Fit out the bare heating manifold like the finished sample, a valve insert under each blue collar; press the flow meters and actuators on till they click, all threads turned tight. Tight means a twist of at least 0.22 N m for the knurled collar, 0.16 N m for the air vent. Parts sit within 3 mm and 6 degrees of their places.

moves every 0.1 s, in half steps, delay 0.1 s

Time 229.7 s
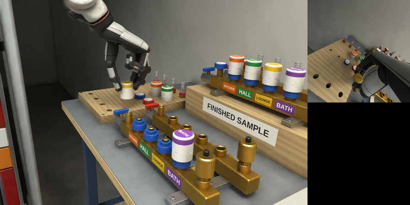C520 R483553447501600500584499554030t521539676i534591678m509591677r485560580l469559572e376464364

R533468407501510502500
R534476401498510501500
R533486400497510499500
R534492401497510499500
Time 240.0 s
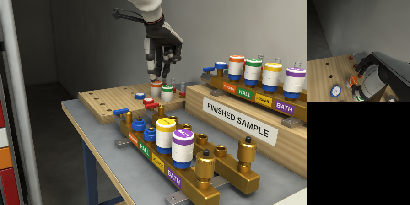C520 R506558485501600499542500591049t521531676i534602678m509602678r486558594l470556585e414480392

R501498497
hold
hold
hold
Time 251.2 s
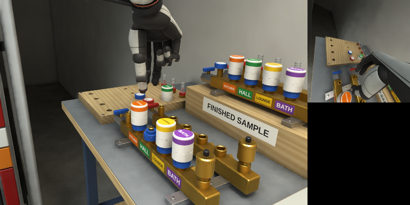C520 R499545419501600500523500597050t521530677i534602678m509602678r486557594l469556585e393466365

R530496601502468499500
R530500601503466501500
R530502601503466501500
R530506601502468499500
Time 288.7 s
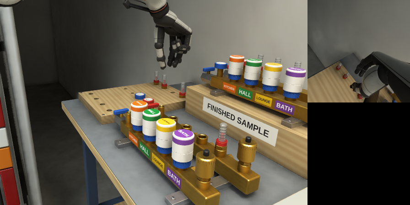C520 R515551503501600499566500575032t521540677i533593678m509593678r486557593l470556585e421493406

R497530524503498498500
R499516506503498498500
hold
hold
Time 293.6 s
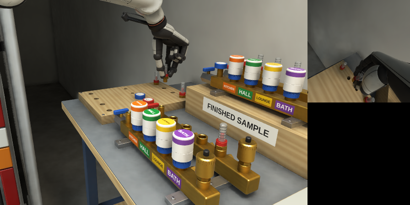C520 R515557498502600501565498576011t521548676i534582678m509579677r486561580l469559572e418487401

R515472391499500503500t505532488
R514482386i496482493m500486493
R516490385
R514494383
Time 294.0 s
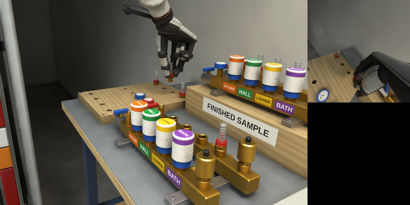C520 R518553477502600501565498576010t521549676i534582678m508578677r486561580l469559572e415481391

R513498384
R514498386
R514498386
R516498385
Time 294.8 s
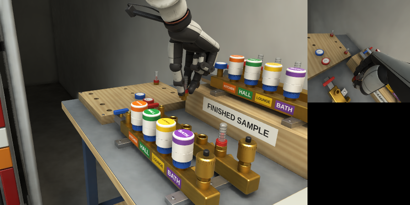C520 R525553428501600501565498576010t521549676i534582678m509578677r486561580l469559572e409472372

R514502386
R515500388
R513504389
R511508400t504528490i496482493m499488494
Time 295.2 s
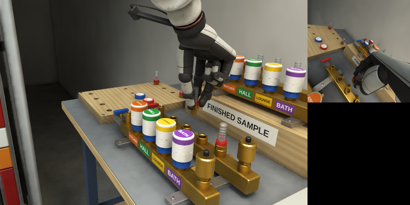C520 R529554404501600501565499576010t521549676i534582678m509578677r486561580l469559572e409472366

R510510416500500500500t504531488i496481492m499487493
R508514441
R504516463t504524491i497484493m500490495r499501499
R500510483t504523492i497485494m500491496
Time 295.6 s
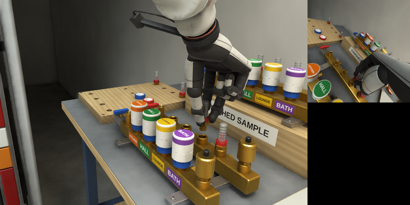C520 R531557388501600501564498576010t521549676i534582678m508578677r486561580l469559572e411473361

Rt504521493i497486495m500492496
hold
hold
hold
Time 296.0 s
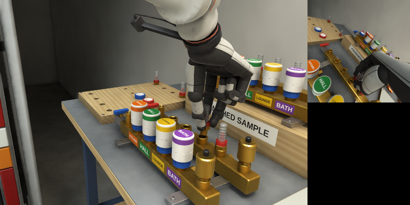C520 R531558386501600501565499576011t521548676i535582678m508578677r485561579l469559572e412473360

hold
R497498502
hold
hold
hold
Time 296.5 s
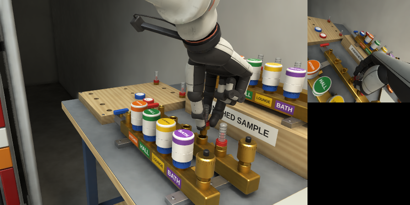C520 R531558387501600500565499576011t521548676i535582678m508578677r485561579l469559572e412473360

R497500499
R496504501
R496508501i496485494
R498508501
R498510501
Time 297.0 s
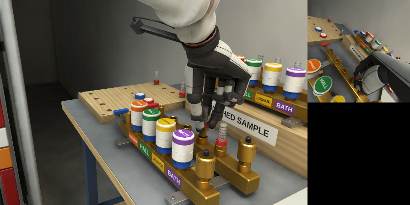C520 R531559387501600501565499576011t521548676i534582678m508578677r485561579l469559572e412473360

R497510499
R497512499t504523492i497484494
R497512499
R498508501t503521493i497485495m500492497
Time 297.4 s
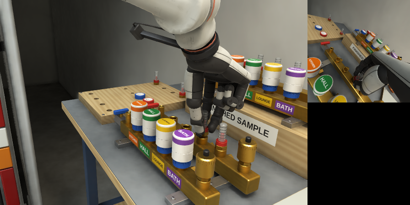C520 R531562387501600500565499576011t521548676i534582678m508578677r485561579l469559572e413473360

R498508501
R498510501
R497514499t504526492i496484494m500491496
R497520499t505529490i496483493m500490495
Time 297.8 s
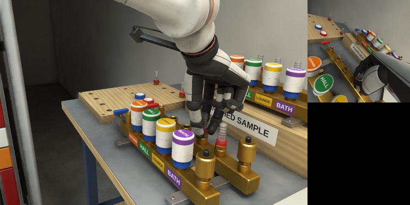C520 R531563387502600501565498576011t520547676i534581678m509578677r485561579l469559572e413473360

R497524499t505532488i495481492m499488494
R497528499t505533487i496485494m499487493
R497532499
R497536499
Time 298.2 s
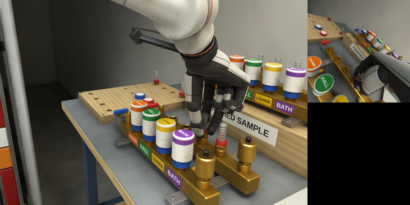C520 R531563387502600501565498576010t520548676i533581677m508577676r485561579l469559572e413473360

R498540501
R498544501
R498548501
R497552499
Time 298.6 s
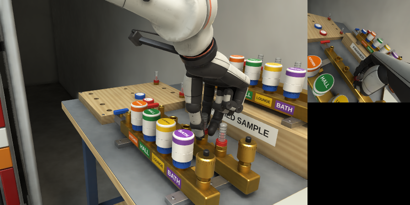C520 R531564387503600501565497576010t520547676i533580677m509577675r485561579l469559572e413473360

R500500500499500503500
hold
hold
hold
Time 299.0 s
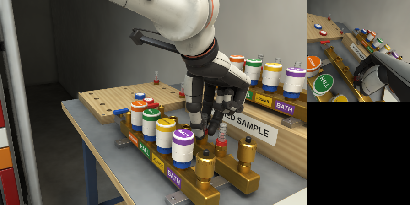C520 R531564387502600501565498576011t521546676i533580677m509577676r485561579l469559572e413474360

hold
hold
R498498501500500500500
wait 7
Rt503524492i498489496m499492496
Rt501507498i499497499m500497499r501500500l499500500
Rt500499500i500501500m500501500
Rt500499500i500502500m500502500
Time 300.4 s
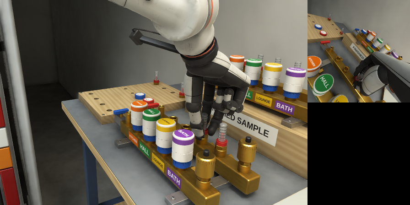C520 R531563387502600501565498576012t520545676i534581677m508577676r486561579l468559572e413473360

R497498499t500499500i500502500m500503500
Rt500499500i500502500r499500500l501500500
Rt500495500i500507500m501510501r499499502l501500502
Rt501495500i500508500m501514501r499499505l502497504
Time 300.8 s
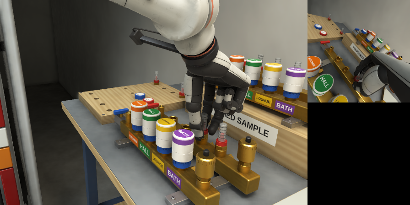C520 R531563387502600501565498576020t520542676i534585677m509582676r486561580l468559572e413473360

Rt501498500m500511501r500498505l502496506
Rt501501500m500504501r500497509l501499505
R497496499r500499506l501499504
R497482499498500501500r500501505
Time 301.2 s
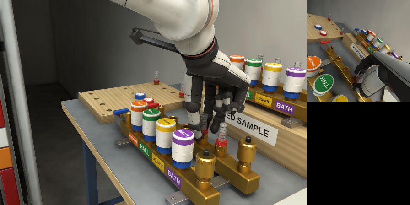C520 R531563387502600501565498576031t521540676i534591677m509592677r486558588l469556579e413473360

R497462499r500500503l501500502
R497444499r500500503l501500502
R495438503t500499500i500502500m500501500r500499502l500500502
R495446521r500499502l500500503
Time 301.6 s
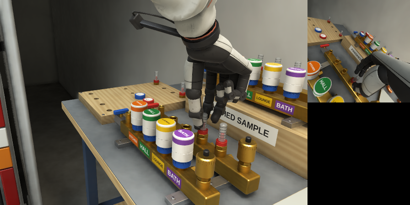C520 R531555387502600500565499576030t521540676i534592677m509592678r486558592l470556582e411473360

R492460544
R485472573
R480478598
R478486610
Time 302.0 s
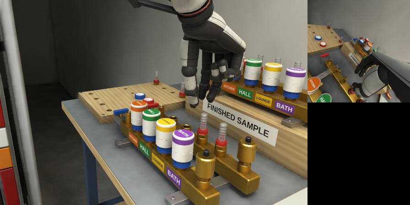C520 R528546402501600500565499576032t521540676i534593677m509593678r486557594l469556584e408471364

R478490610
R478492612500500500500
R478494612
R479498611
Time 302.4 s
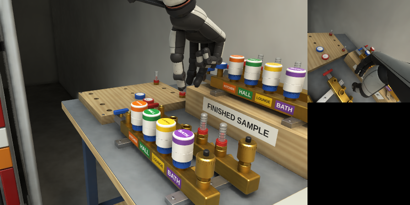C520 R524545423501600500565500576032t521540676i534593677m509593678r486557594l469556584e406471369

R479500611
R479498611
R478498610
R479498611
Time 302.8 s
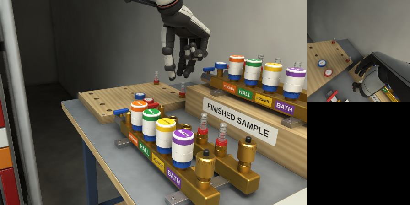C520 R520545447501600499565500576032t521540676i534593677m509593678r486557594l469556584e408472376

R479500611
R478498610
R478498610
R479498611
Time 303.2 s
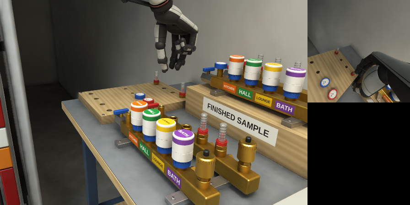C520 R515545471500600500565500576032t521540676i534593677m509593678r486557594l469556584e411476385

R479500611
R478502610
R482506607
R481512610
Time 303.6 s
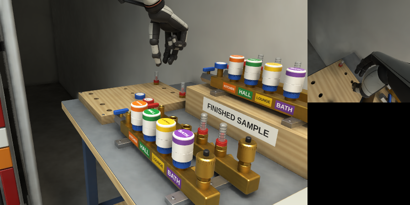C520 R511546496500600499565500576032t521540676i534593677m509593678r486557594l469556584e415483397

R482520605
R485530588
R489534568
R492536542
